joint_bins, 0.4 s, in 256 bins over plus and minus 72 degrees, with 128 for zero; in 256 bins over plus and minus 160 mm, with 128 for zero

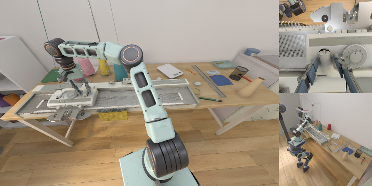R joints 6 60 79 70 -58 91 65, 543 292 82, 1 0 -100, 7 100 0, 49. Torso joints 248. Base. Camera -5 105 525, 64 -25 -72, -36 -93 0

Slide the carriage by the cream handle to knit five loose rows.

128 128 128 129 128 127 128 29 128 128 128 128
